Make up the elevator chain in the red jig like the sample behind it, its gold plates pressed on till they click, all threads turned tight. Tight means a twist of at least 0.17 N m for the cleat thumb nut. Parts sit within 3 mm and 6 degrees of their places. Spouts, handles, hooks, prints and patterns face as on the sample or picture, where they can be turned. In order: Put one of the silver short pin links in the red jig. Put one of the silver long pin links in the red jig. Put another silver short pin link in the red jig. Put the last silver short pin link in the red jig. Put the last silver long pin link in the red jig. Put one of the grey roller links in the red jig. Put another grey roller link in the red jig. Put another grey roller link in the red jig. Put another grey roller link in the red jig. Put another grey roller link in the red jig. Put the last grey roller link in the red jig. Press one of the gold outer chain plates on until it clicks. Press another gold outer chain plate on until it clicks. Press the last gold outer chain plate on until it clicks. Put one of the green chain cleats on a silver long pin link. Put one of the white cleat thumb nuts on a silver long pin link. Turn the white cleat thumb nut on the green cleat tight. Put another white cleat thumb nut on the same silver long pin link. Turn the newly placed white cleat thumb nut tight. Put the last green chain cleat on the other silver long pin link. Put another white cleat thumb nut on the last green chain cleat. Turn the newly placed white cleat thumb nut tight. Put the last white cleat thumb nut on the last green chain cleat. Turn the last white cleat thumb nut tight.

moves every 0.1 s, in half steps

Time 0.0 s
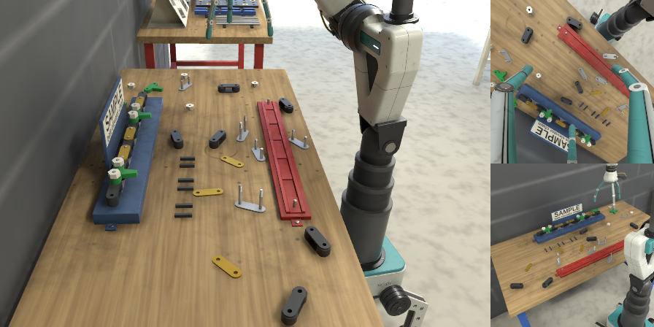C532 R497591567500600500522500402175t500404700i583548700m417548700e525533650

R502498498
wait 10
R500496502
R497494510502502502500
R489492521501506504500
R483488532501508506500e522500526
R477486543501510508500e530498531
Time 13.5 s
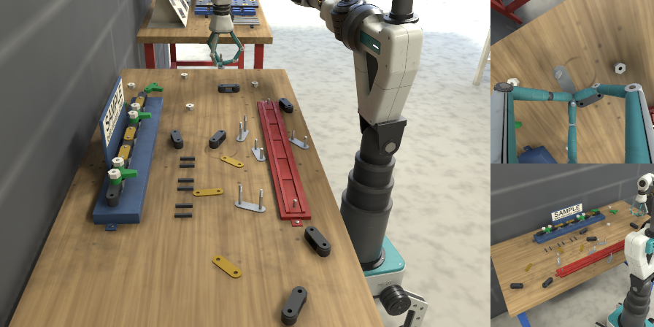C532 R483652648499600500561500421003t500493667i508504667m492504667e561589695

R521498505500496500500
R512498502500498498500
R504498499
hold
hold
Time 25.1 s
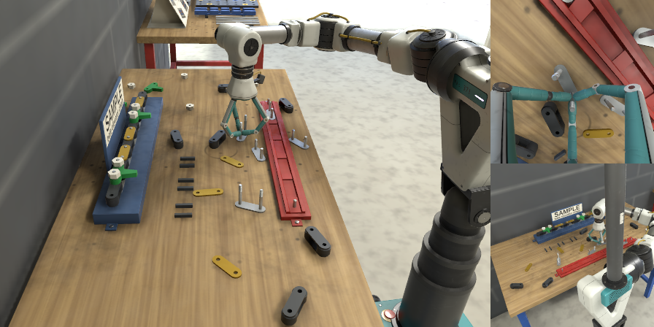C532 R502667546500600500533500405003t500492666i507504667m493504667e569602604

R518474502500496500500
R538464504500488500500
R562458508500478500500
R585454510500468500500
R597456513500464500500
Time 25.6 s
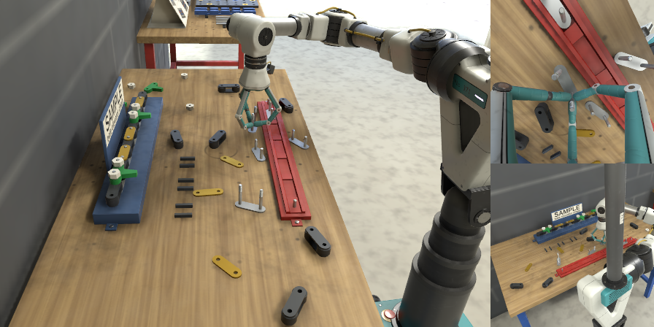C532 R512659548499600500545500411003t500492666i507504667m493504667e575599608

R601462512500464498500
R587474510500468498500
R568490506500476498500
R544502504
R524508500
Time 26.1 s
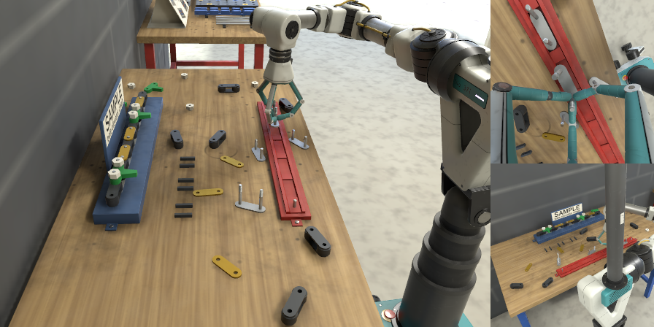C532 R527656550500600500561500420003t500492666i507504667m493504667e587595614

R510506499
R504504498
hold
hold
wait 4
R502502500502498500500
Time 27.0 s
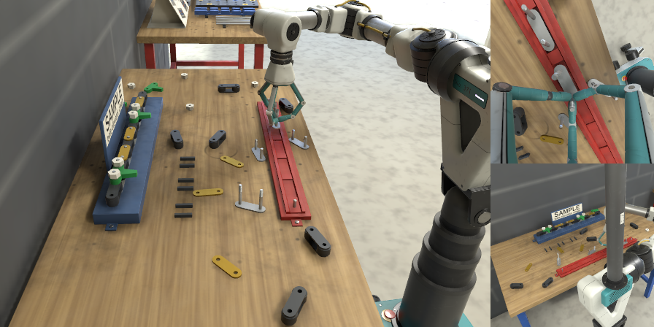C532 R528658550500600500561500420003t500492666i507504667m493504667e588594614

R502508502
R502512502502496498500
R502514502
R502514498
R502514498
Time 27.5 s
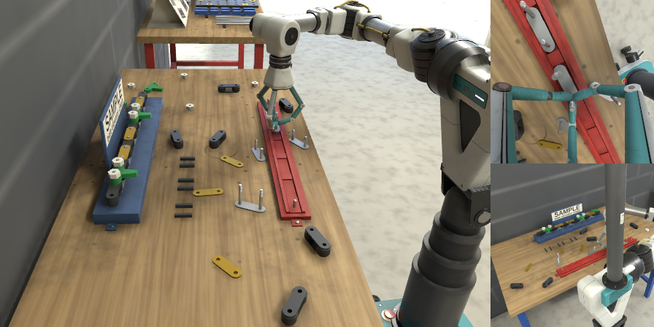C532 R528661551501600501562500422003t500492666i507504667m493504667e588595614

R502512498
R502512500
R502510500
R502508498
hold
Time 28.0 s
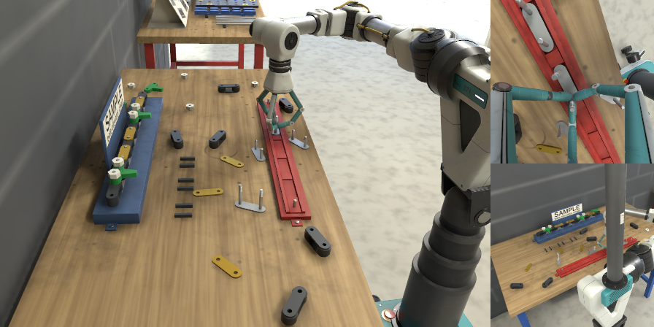C532 R528664551501600501562500422003t500492666i507504667m493504667e589595614

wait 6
R502498498t500503499i496498498m504498498
Rt500501500i499500500m501500500
Rt500499500i501500500m499500500
Rt500498500i502501500m498501500
Rt500497500m498501500
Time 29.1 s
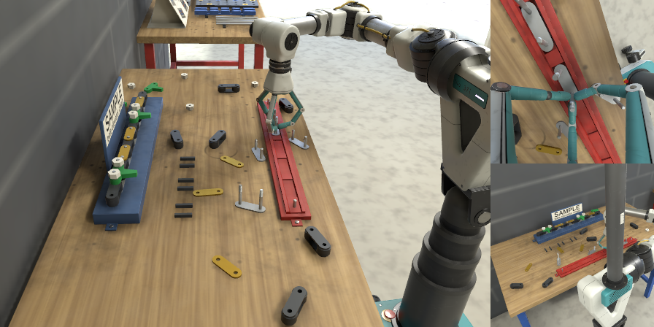C532 R528664551501600501562500422006t500490667i508505667m492505667e589595614

Rt500497500i502501500m498501500
Rt500494500i506503500m494503500
hold
Rt500496500
hold
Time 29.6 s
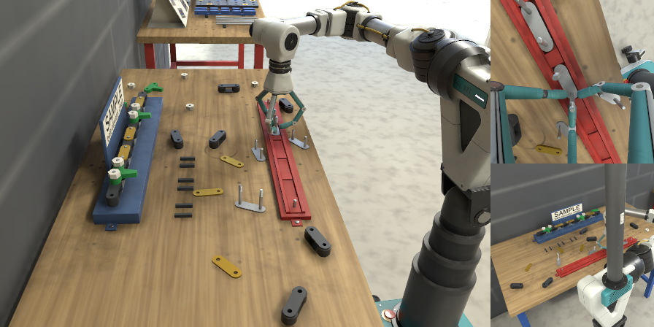C532 R528664551501600501562500422021t500483667i515508667m485508667e589595614

R502488498
R502472498
R509450495
R519428488500496500500
R541428472500478500500
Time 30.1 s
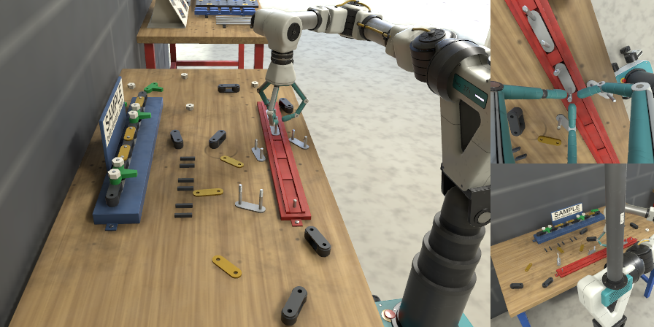C532 R528658551501600501562500422021t500483667i515508667m485508667e588594614

R569450452500452500500
R588484440500430500500
R594512437500420502500
R582528445498428500500
R558536459498446500500
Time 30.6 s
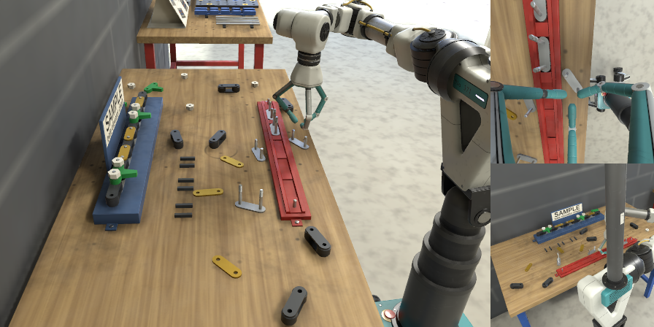C532 R545655539499600501592501460021t500483667i515508667m485508667e589594614

R535532475498466498500
R517524488
R509514495
hold
R502502498
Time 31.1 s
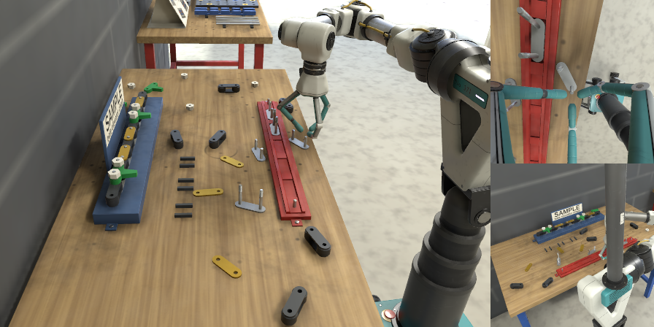C532 R548659537500600500595500470021t500483667i515508667m485508667e590594614

hold
hold
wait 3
R500510500
R500526502
R500538502
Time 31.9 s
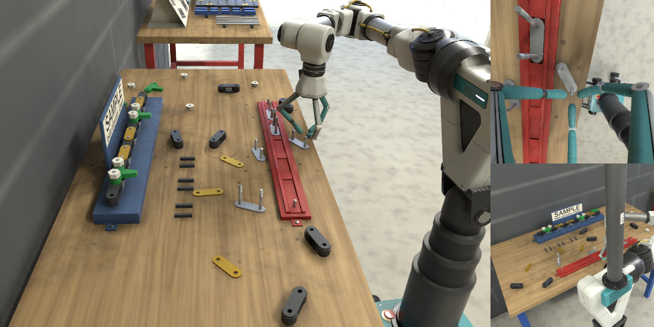C532 R548661537500600500595500470021t500483667i515508667m485508667e590594615

R500542500
R502536498
R502526498
hold
R502504498
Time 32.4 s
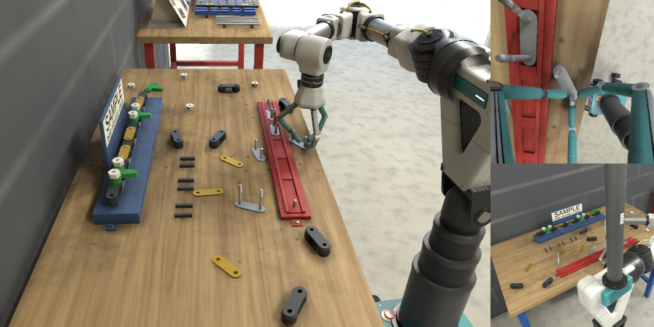C532 R548668538500600500595500470021t500483667i515508667m485508667e591595615

hold
hold
hold
Rt500502500i498499500m502499500
Rt500504500i496498500m504498500
Rt500504500i496498500
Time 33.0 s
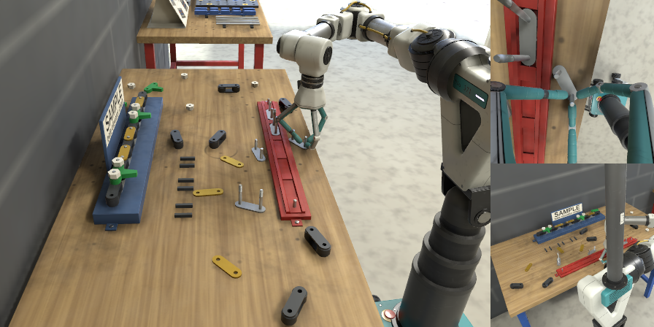C532 R548669538500600500595500470015t500486667i512507667m488507667e591595615

Rt500504500i496498500m504498500
Rt500504500i496498500m504498500
Rt500504500i496498500m504498500
Rt500504500i496498500m504498500
Rt500504500i500500501m500500501
Rt500501499i498499498m502499498
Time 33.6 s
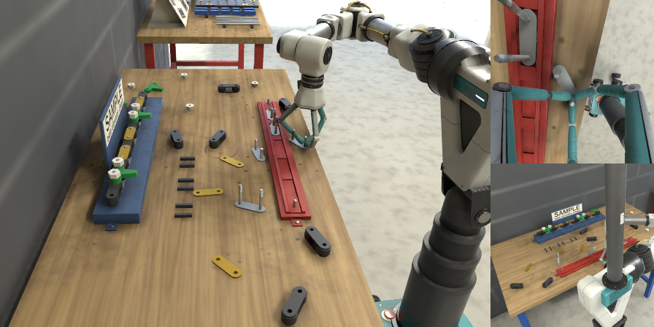C532 R548669538500600500595500470005t500491667i508504668m492505668e591595615

Rt500503497i494497496m505497496
R502496496t500505495i491495494m508495494
R502486496i493495496m507495496
R500474496500504502500t500505497i493496496
R493458491500516502500
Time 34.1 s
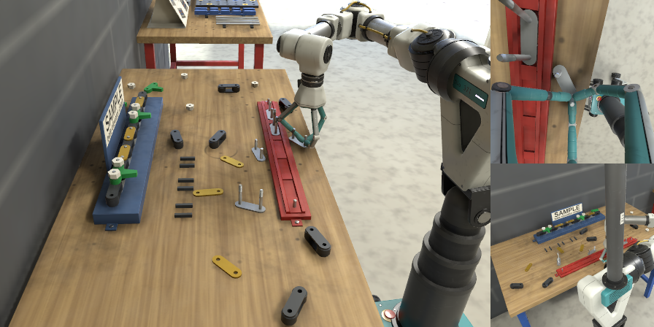C532 R548667537500600500595500469003t500492666i507504667m493504666e591595615

R483448486500528500500m507496497
R470448477500538500500e459504484
R459456470502544500500e444508479
R451464463502546500500
R448474459500548500500
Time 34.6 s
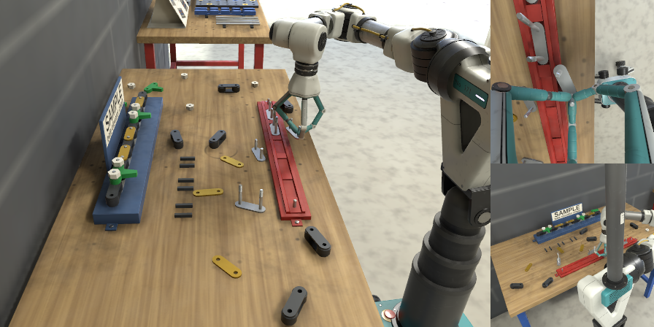C532 R542659534499600500586501449003t500492666i507504667m493504667e581597611

R446482459500548500500
R446490459500546500500
R453504465500538500500
R464516473502530500500
R481520484500518502500
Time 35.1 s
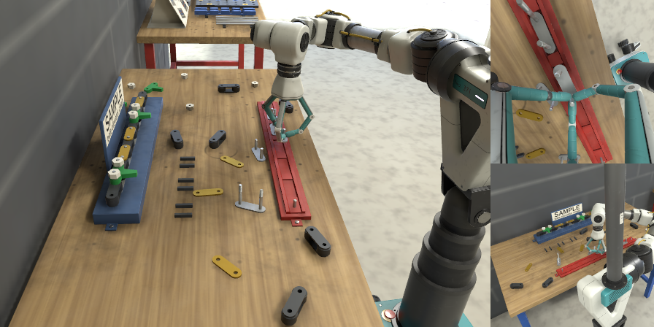C532 R530658526501600500564500423003t500492666i507504667m493504667e568601604

R493516491
hold
hold
hold
hold
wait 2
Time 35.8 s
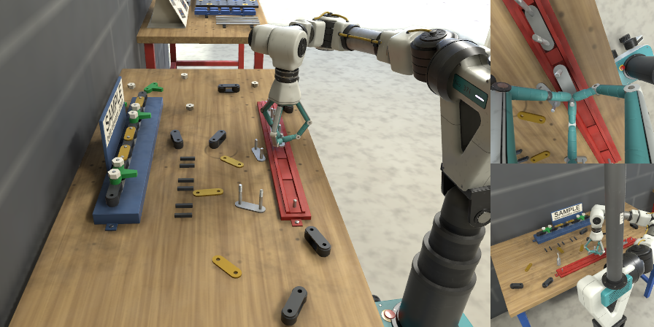C532 R529660525500600500561500421003t500492666i507504667m493504667e568601603

hold
R502502500498496498500
R504506502498492498500t500505498m508497496
R504510504496492498500
R504512502
R502514500
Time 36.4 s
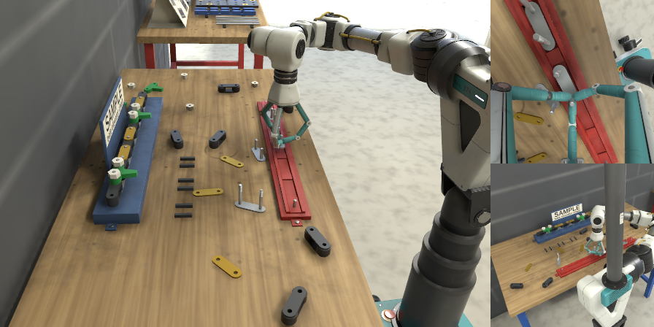C532 R529662525501600498564498423003t500492666i507504667m493504667e569602604

R502514498
R502514498
R502512500
R502510500
R502508498
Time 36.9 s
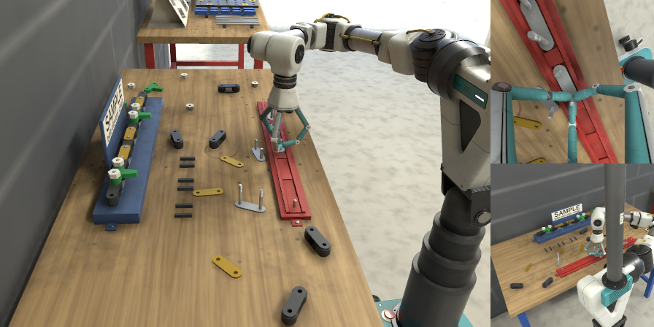C532 R529665526501600498564498423003t500492666i507504667m493504667e570603605

hold
hold
hold
hold
R502498498
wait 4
R502500498
hold
hold
Rt500502499i496498498m504498498
Rt500500501i500500501m501500500
Rt500499500i501500500m499500500
Rt500498500i501501500m498501500
Rt500498500i502501500m498501500
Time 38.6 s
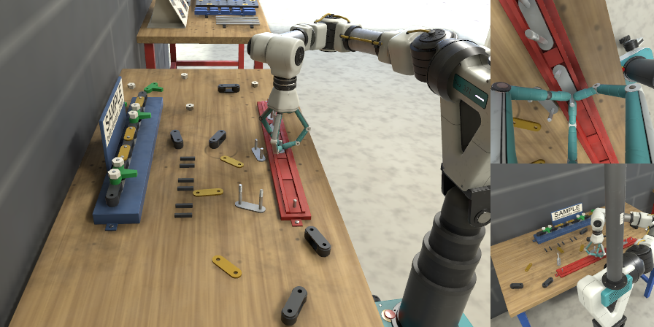C532 R529666526501600498564498423006t500490667i508505667m492505667e570603605

Rt500497500i502502500m498501500
R502498498t500494500i506504500m494503500
Ri506503500
hold
hold
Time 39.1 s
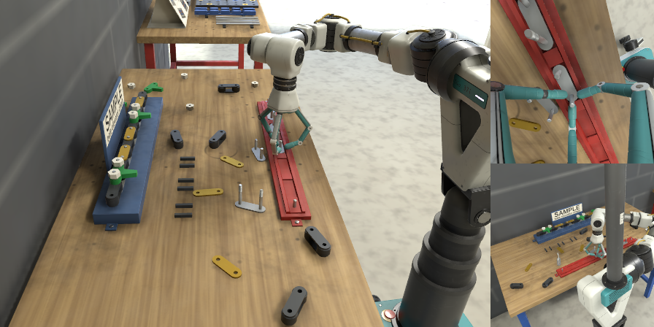C532 R529666526501600498564498423020t500484667i515508667m485508667e570603605

R502488498t500499500
R502472498
R494456495500492500500
R485442491502478500500
R471446483502456500500
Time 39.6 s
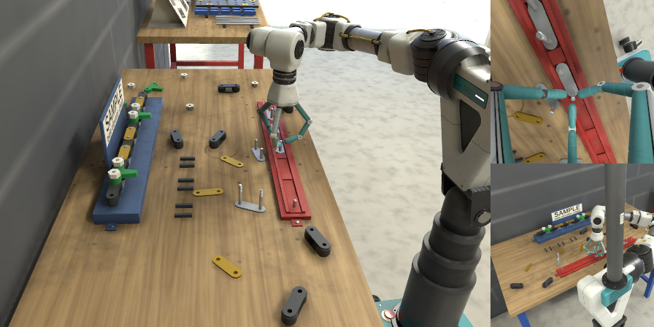C532 R528661525501600498567498426022t500483667i515508667m485509667e568602604

R464460478502434502500
R458478476502416502500
R456492476502408502500e466500475
R460502478502414502500
R466512481502424502500
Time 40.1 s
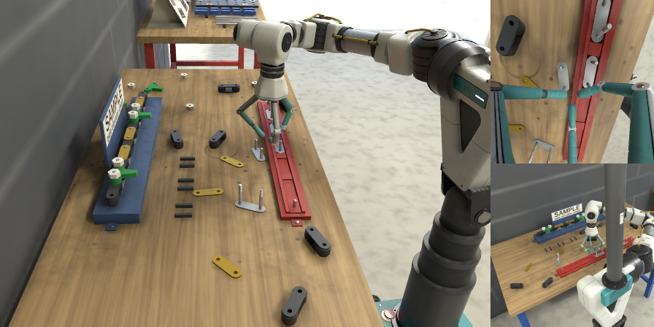C532 R519656521501600500596499473022t500483667i515508667m485509667e560602597

R477518486502444502500
R489518493500468502500
R496512496
hold
R502500498
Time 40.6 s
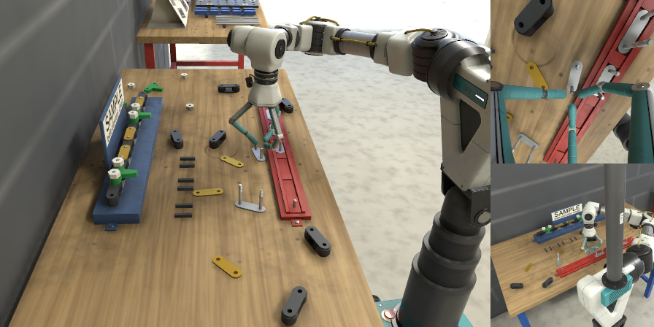C532 R516660519500600500600500498022t500483667i515508667m485509667e558603596

hold
hold
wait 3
R502512500
R502526500
R502538500
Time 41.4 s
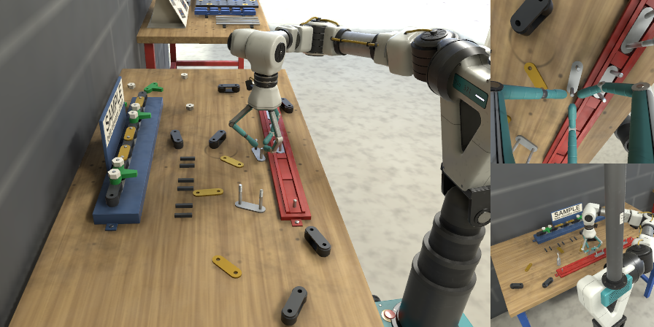C532 R516662520500600500600500498022t500483667i515508667m485509667e559604596

R500540500
R502534498
R502526498
hold
hold
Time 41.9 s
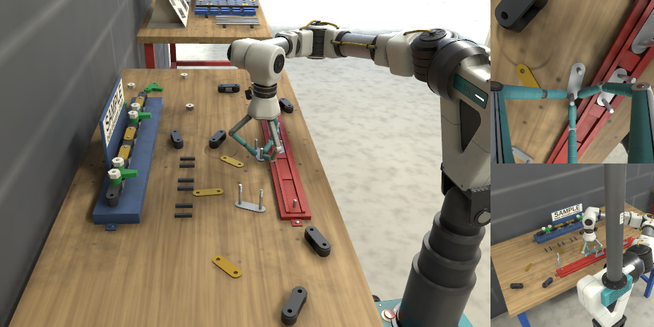C532 R516668520500600500600500498022t500483667i515508667m485509667e560606596

R502500498
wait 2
Rt500504500i496498500m504498500
hold
Rt500504500i496498500
Rt500504500i496498500m504498500
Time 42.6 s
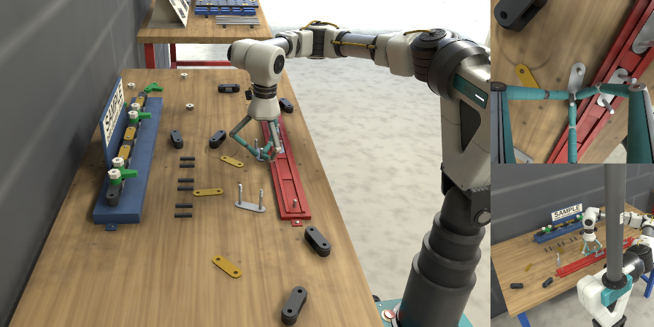C532 R516669520500600500600500498013t500487667i511506667m489507667e560606596

Rt500504500i496498500
Rt500504500i496498500m504498500
Rt500504500i496498500m504498500
Rt500499500i501500500m500500501
Rt500502499i497498498m502498499
Rt500504497i494496496m505497496
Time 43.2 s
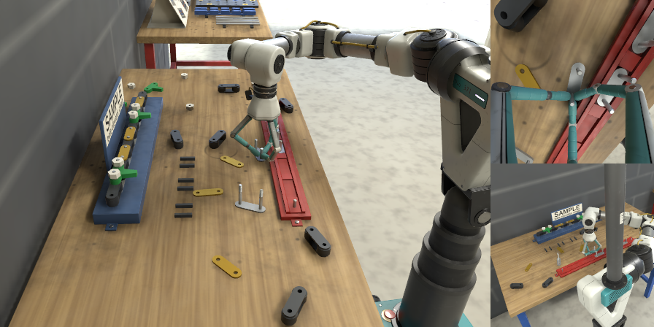C532 R516669520500600500600500498005t500491667i507504667m493505667e560606596

Rt500506497i493496496m506496496
Rt500505497
R502492498
R502482498
R507464493500502500500
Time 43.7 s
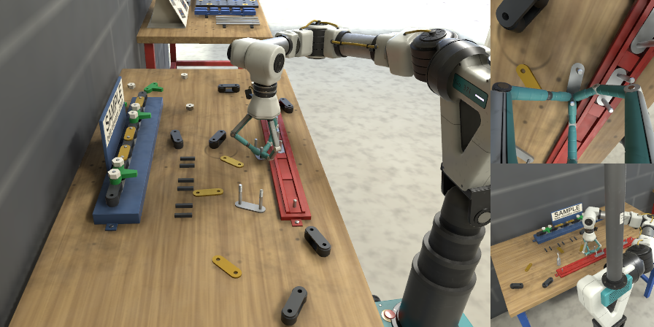C532 R516668520500600500600500497003t500491667i507504667m493504667e560606596

R516446481500508500500
R530438461502514500500t500503498i495497497m504498498
R548438434502520500500
R562452416502524500500t500504498m505497497
R569468408500524500500t500505497i494496496
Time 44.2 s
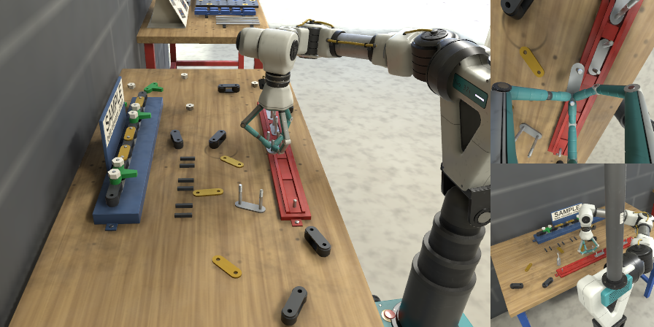C532 R524657509500600500599501485004t500491667i507504667m493504667e553604591

R560490421500520500500t500506497i493496496m507496496e460504456
R544512444500514500500
R525524468500510500500
R513524485
R507516495
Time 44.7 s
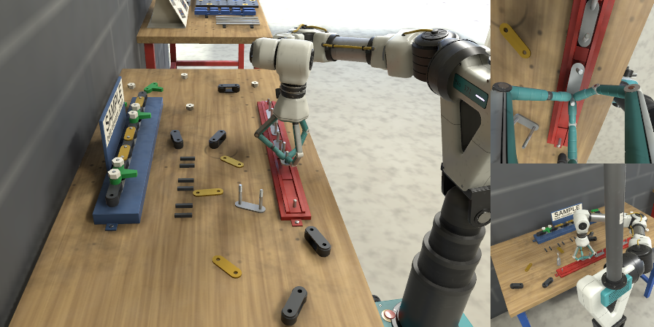C532 R531659500499600500597501477003t500492666i507504667m493504666e547606584

hold
hold
hold
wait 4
R502500500502500496500
R502504502505500494500
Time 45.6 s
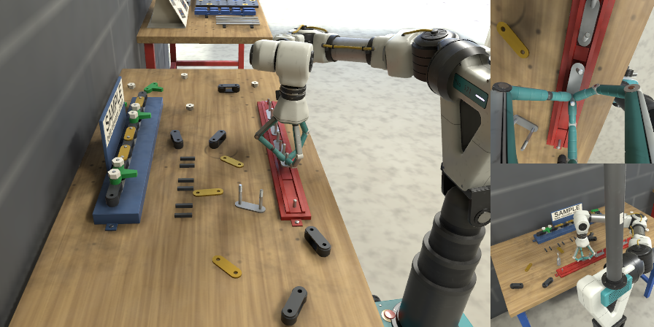C532 R531660500500600500597500477003t500492666i507504667m493504666e547607584

R502508502507500495500
R502510502504500496500
R502512500
R502514498
R502514498
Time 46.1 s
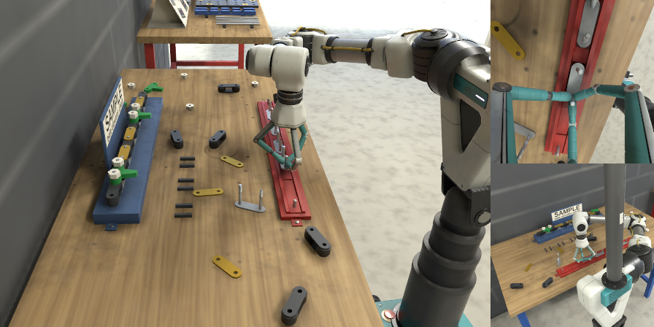C532 R531663501503600503597498476003t500492666i507504667m493504666e547608583

R502512498
R502510498
R502508498
hold
hold
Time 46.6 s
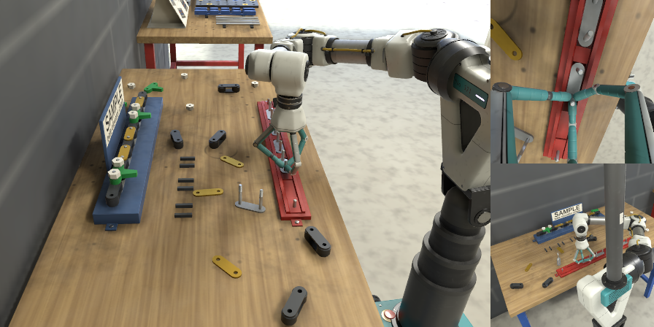C532 R531666500503600503597498476003t500492666i507504667m493504666e547609583

hold
Rt500505497i493495495m507497496
hold
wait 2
R502498498t500502499i496497498m504498498
Rt500500501i499500500m501500500
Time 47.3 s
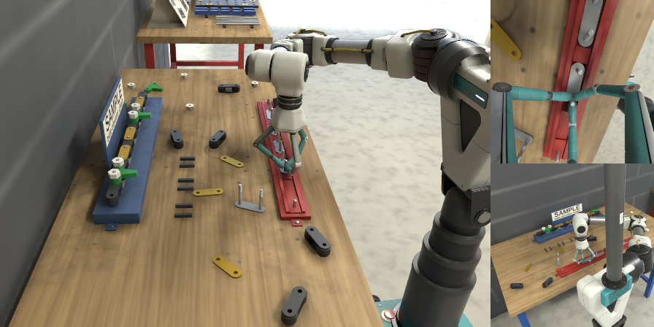C532 R531666500503600503597498476003t500492666i507504667m493504666e547609583

Rt500499500i501500500m499500500
Rt500499500i501501500m498501500
Rt500498499i502501499
Rt500497500i502501500m498502500
Rt500493500i507504500m494503500
Ri506503500
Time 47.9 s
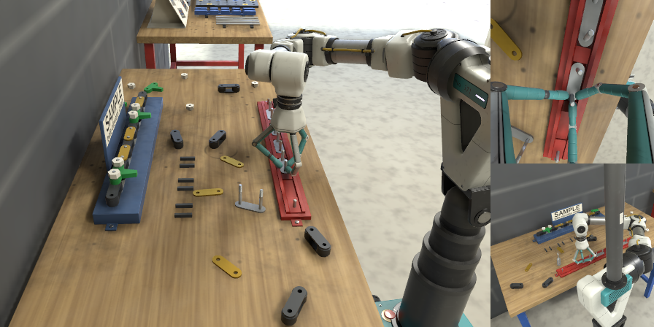C532 R531666500503600503597498476017t500485667i513508667m488507667e547609583

Ri504502500
hold
R502490498
R502474498
R497454486500498500500e487472491
R487436465500492500500e470450475
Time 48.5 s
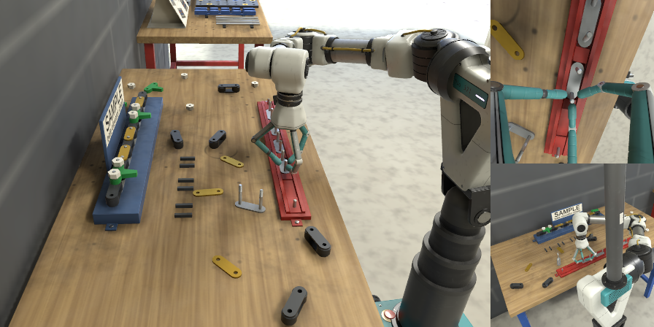C532 R531664500503600503597498477021t500483667i515509667m486508667e547607583

R474434437500482500500t500500501m499500501e452432451
R462442412498470502500e445440428
R454456393498460504500e442456414
R451468383496454504500e445456404
R451478383496454504500e451462403
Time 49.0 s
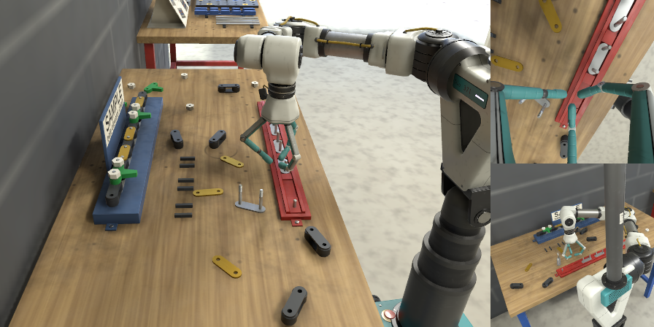C532 R523652483501600502600499498022t500483668i515509667m485508668e535596567

R451486387496456504500
R459498404496462504500
R471510429498474504500
R482516456498484502500
R492516479
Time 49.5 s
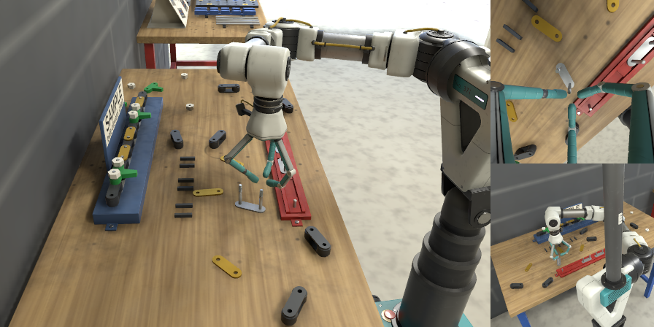C532 R514652464500600501597500523022t500483668i515509667m485508668e528593550

R499510492
R502506498
hold
hold
hold
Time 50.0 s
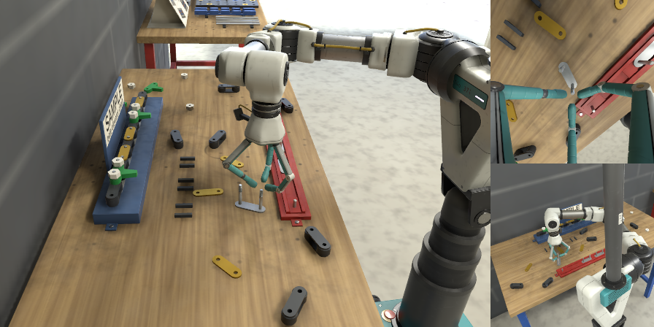C532 R514654463500600500597500524022t500483668i515509667m485508668e528594550

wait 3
R502510500
R502524500
R502538500
R502546498
R502546498
